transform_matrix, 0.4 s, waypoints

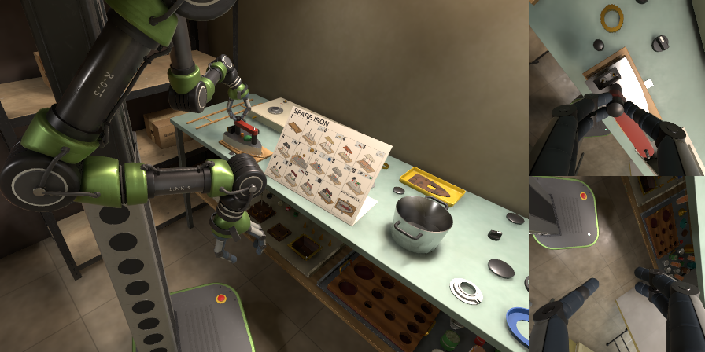R 161 -216 152, 31 1 -95, 95 4 31, 49, tips 0 -34 146, 12 32 147, -12 32 147. L 344 553 144, 0 1 -100, 98 -19 0, 15, tips 0 17 145, 12 -15 146, -12 -16 147. Base. Camera 13 -731 775, 28 76 -59, 95 -31 4
right matrix: -0.039 0.951 0.307 0.161 0.999 0.038 0.010 -0.216 -0.002 0.307 -0.952 0.152; gripper: 0.049; thumb: 0.000 -0.034 0.146; index: 0.012 0.032 0.147; middle: -0.012 0.032 0.147
left matrix: 0.187 0.982 -0.004 0.344 0.982 -0.187 0.007 0.553 0.006 -0.005 -1.000 0.144; gripper: 0.015; thumb: 0.000 0.017 0.145; index: 0.012 -0.015 0.146; middle: -0.012 -0.016 0.147
base: 0.000 0.000 0.000

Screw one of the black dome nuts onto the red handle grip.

right matrix: -0.039 0.951 0.307 0.161 0.999 0.039 0.009 -0.217 -0.004 0.307 -0.952 0.152; gripper: 0.050; index: 0.012 0.033 0.147; middle: -0.012 0.033 0.147
left matrix: 0.806 0.592 0.004 0.345 0.592 -0.806 -0.003 0.553 0.001 0.004 -1.000 0.145; gripper: 0.000; thumb: 0.000 0.003 0.140; index: 0.012 -0.005 0.142; middle: -0.012 -0.004 0.143
